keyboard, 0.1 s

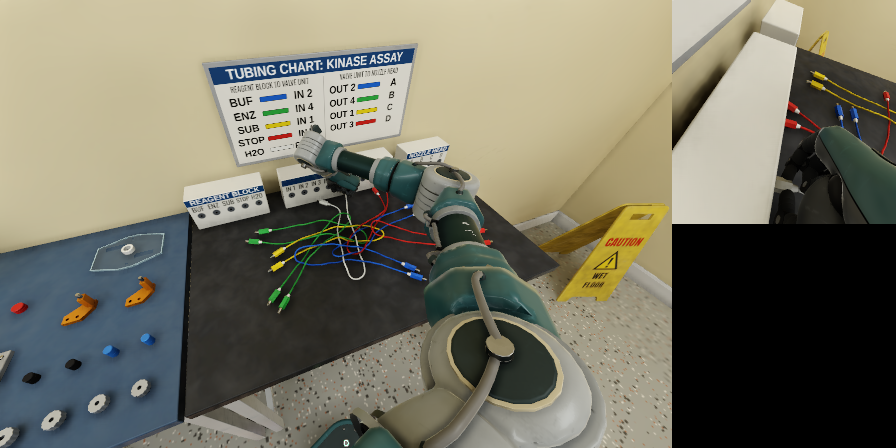R 20 500 627, -11 96 27, 99 7 15, 0, tips 14 37 105, 19 57 107, 7 45 63, -10 43 56, -22 41 51. Base. Head -41 46. Camera 538, 0 72 69, 100 0 0

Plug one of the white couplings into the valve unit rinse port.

-
